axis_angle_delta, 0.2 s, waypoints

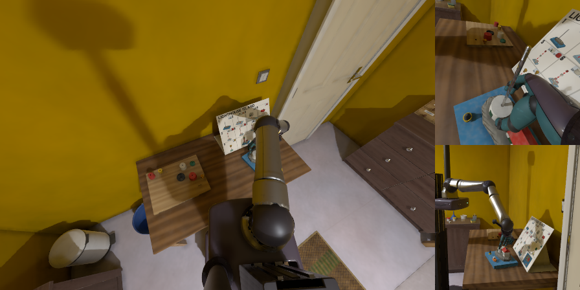R 531 -140 888, -37 11 -92, 26 97 1, 63, tips 15 8 124, 24 86 126, 7 86 125, -10 40 66, -21 39 59. Base. Camera 15 149 1751, 56 -3 -83, -5 -100 0

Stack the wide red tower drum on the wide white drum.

position: 2.6 2.8 4.1; rotation: 0.30 -0.70 -0.65 0.1; gripper: 6.3; thumb: 0.0 -0.1 0.0; index: 0.0 0.0 0.0; middle: 0.0 0.0 0.0; ring: 0.0 0.0 0.0; little: 0.1 0.0 0.0
base: -0.1 0.0 0.0
